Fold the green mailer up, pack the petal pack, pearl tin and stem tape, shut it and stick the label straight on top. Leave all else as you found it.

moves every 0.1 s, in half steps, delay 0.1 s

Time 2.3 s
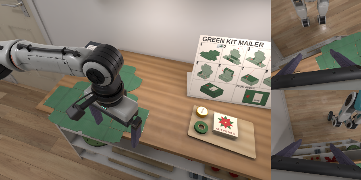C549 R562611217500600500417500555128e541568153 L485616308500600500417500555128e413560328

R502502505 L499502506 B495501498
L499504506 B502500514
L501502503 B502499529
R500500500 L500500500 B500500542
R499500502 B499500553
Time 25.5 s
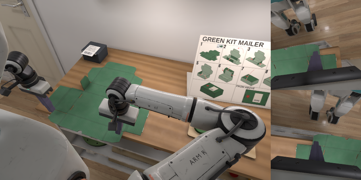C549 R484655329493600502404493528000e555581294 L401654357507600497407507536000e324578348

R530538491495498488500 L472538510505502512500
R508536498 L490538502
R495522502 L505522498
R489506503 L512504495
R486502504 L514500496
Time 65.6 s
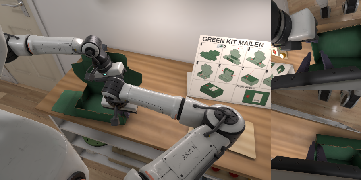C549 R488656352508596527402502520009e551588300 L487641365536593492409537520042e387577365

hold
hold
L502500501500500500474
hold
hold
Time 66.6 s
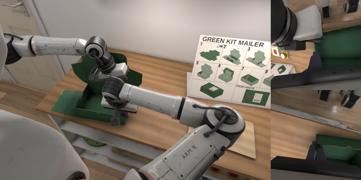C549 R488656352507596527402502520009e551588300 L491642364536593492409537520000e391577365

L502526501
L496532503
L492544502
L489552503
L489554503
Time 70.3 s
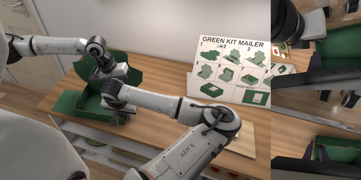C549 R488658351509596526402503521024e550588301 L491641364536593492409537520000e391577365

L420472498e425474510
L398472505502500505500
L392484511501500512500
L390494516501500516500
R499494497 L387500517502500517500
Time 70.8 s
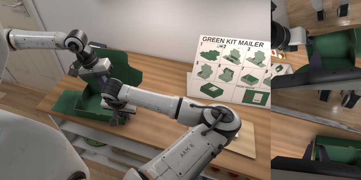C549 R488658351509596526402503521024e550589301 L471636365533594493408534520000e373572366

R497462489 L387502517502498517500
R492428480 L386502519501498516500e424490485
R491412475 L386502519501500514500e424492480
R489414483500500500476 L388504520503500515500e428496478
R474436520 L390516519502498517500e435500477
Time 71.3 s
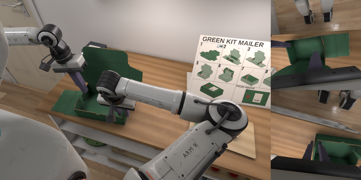C549 R487645348509596526402503521024e550582301 L440636370521598496404521520000e352570362

R457462561498500504500 L392528520502498517500
R443490574492498519500 L397542520502500517500
R439514567488494535500 L402552518503500515500
R452546547487492545500 L407554518503498515500
R469574529486492547500 L412554517501498514500
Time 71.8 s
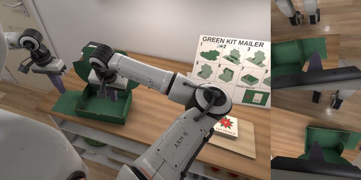C549 R475637360496598521402492520000e543580309 L412644375507600499402507520000e335573355

R486594513486492547500 L434556513502500510500
R495600504488494544500 L462558507
R500584500494496528500 L483552502e493514496
R500556500 L497540501e504506502
R500528500e500512496 L508520498
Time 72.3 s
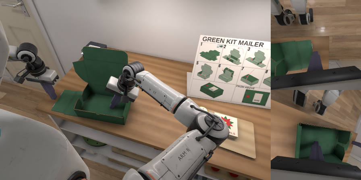C549 R471659364459591507411458517000e547600302 L397659378500600500402500519000e328579351

L517504498e515500510
Le508504506
hold
L509502500
hold
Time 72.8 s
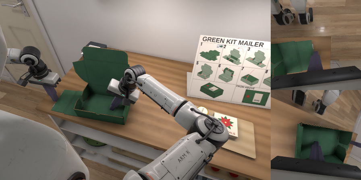C549 R470661364458590508411457516000e547601301 L398661377499600500402499519000e330579353

hold
L508500502
L508494502
L508488502
L511480501
L513474500498500490500
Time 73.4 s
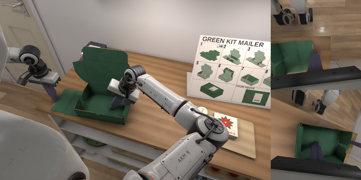C549 R470661364458590508411457516000e548601301 L398660377499600500402499519000e330579353

L518470500496500482500
L523468499495500475500
L529466497495500470500
L534470495494502465500
L539476496493502462500
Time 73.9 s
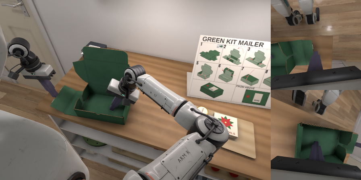C549 R470661364458590508411457516000e548601301 L401652377517599497403517519000e324578348

L547492493492500464500
L552512491493500467500
L547540493495500475500
L534558495
L517548498502500505500
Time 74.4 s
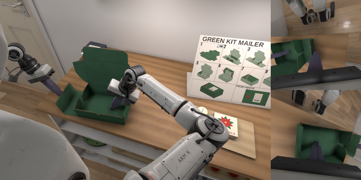C549 R470661364458590508411457516000e548601301 L412654375542590491412543518000e319583344

L507538499504500522500e536492535
L505526498507500538500e558478549
L504514502510500546500e578472557
L504506502510500546500
L505502503510498541500
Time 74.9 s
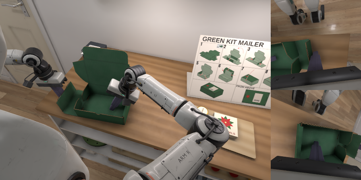C549 R470661364458590508411457516000e547601301 L413661374515599497403515519000e331581353

L511502501505500525500
L513500500502500510500
L512494499
L512486499
L513476500
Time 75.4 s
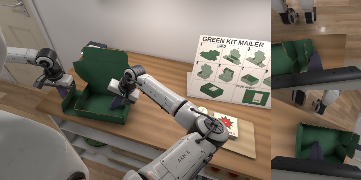C549 R470661364458590508411457516000e547601301 L414661374498600500402499519000e344578360

L516470499
L521466500
L524464497499500493500
L524464488499500472500
L524468476498500452500
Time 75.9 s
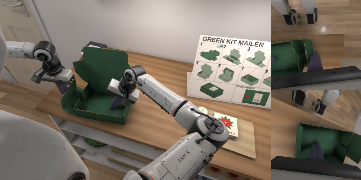C549 R471661364458590508411457516000e547601301 L417653374502600500402502519000e344575360

L521472464494498438500
L521474464493498435540
L513482480496498460540
L505492496499500486540
L502498501499500497540
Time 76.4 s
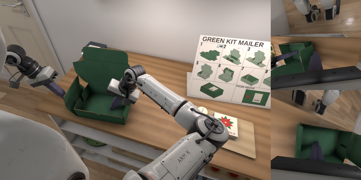C549 R471661364458590508411457516000e548601301 L422646367545589498412545517000e321582345

L499502502500500500540
L499502502500500500523
hold
hold
L503502499498500495500
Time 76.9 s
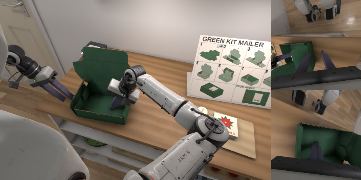C549 R471661364458590508411457516000e548601301 L422646367546589498413545517048e320582344

L513506489494500472500
L522508480492498451500
L530502482494498465500
L541496488498500492500e513496518
L548494491502502508500
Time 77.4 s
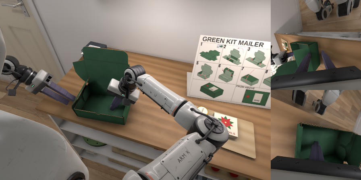C549 R471661364458590508411457516000e548601301 L427646364566575496426566514048e313586337

L545496492505500516500
L548500491505500521500
L545508492507498529500
L530516495515494535500
L512520499522494539500
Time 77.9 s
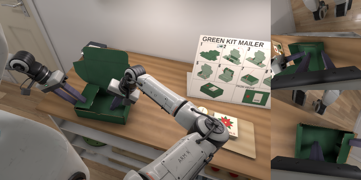C549 R471661364458590508411457516000e548601301 L438646361551586501415550517048e327581351

L504516502515496526500
L501508503505498512500
hold
L498504504500500500500
hold
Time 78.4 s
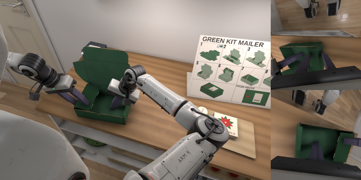C549 R471661364458590508411457516000e548601301 L439648361536593510408534518048e340576359

hold
L501504503
hold
hold
L501516503511498522500e559476522
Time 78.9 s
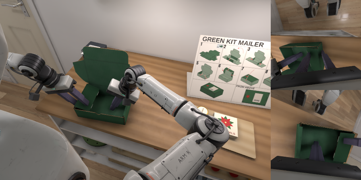C549 R471661364458590508411457516000e548601301 L439648361536593510408534518048e340576358

L501528503523496542500
L501530503524496544500
L496528503519498537482
L489520503510500524500
L484510505504500514460
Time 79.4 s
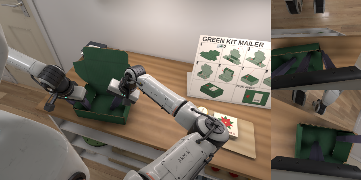C549 R471661364458590508411457516000e548601301 L439654361506596527402501519048e364570365

L478506507501500507460
L479504505501500503462
L489506503
L495510502
L497512501
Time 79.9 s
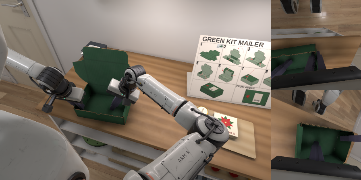C549 R471661364458590509411457516000e548601301 L435655362504596528402499519011e363570365

L499516502
hold
L499516502499500506500
hold
hold
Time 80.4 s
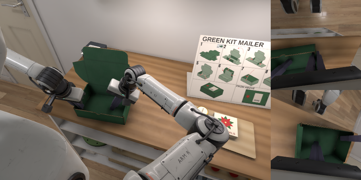C549 R471661364458590509411457516000e548601301 L434655362504596528402499519008e362571365

R499476502 L500516500499500506507
R501432507496502498500
R497400514499502497500
R490404515499500497500
R462430521499500497500 L500514500498500504507
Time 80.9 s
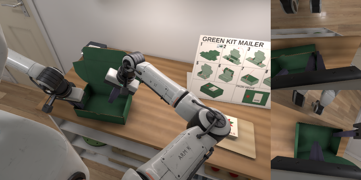C549 R470645366459591508411458517000e547595304 L434655362503596528402498519009e363571365

R433460523497500496500
R406486527 L500514500498502504500
R394500530499500497500
R396506529500500496500
R410512525
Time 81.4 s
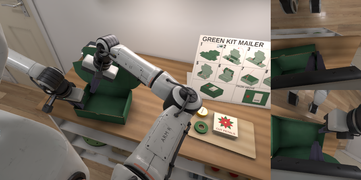C549 R448638372462592506409462517000e531589318 L434655362503596528402498519009e363570365

R444528516
R480542508
R501542503 L500516500
R506536501 L500518500
R509542500 L502520501
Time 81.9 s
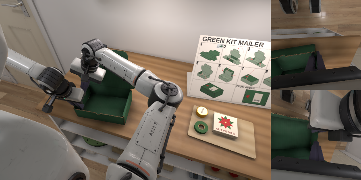C549 R438644375462592508409461517000e521591324 L434655362503596528402498519009e363570365

R512550499 L502520501498500504507
R511548501
R509548500
hold
hold
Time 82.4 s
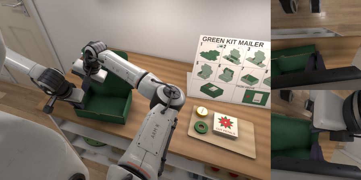C549 R438645375460591508410459517000e522593323 L434656362503596528402497519010e363571365

hold
hold
L500514500498500504514
hold
L503504504
hold
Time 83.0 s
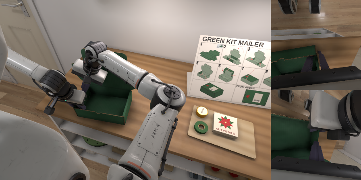C549 R438645375459591508411458516000e522593323 L434658362502596528402496519024e365572365

R512528499
R514496499
R530468486498502492540
R548442464500502496540e549464476
R575446449497516496540e571464461 L499478493
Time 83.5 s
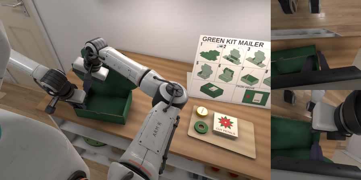C549 R442640373463593507409462518000e524590322 L434658362501596527402496519024e365572365

R599464450490542493540e579468449 L499444484
R613478453486564488540 L499420477
R624484455482576486540 L498412474
R630488456482582486540 L482418486500500500536
R632492457483584484540 L457434504e441464478
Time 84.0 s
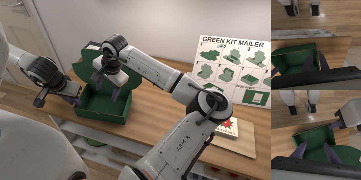C549 R471632360477596514428473564084e544582308 L434640357502596528402496519024e363563363

R631492458482584483530 L437444530495478497500
R631492463481586485500 L427448556488440493500
R633496466481586485500 L433454580482414491500
R636498470482584483500e524482454 L444460593481406490500
R636500475483576484500 L461468604481404490500
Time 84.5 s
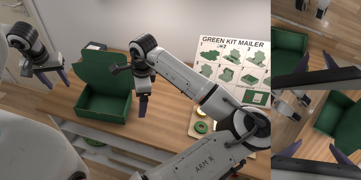C549 R507630350499600507494493600123e556577292 L417625371497598518404502473060e345559357

R637500477486564488500 L483480613482406491500e522500509
R637502477491544491500 L504492599482406491500e543498518
R635504476 L521498568482406491500e545500517
R634508478499504497500 L522500536482406491500
R634514483 L513502514485406490500
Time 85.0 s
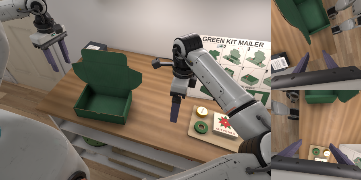C549 R544630344508600497535500594123e563576278 L416620394501600496462496407060e350560359

R634524492 L503502504489428492500
R631532497 L499502502496466495500
R630538499
R629540500 L501502498500500500500
R614536502
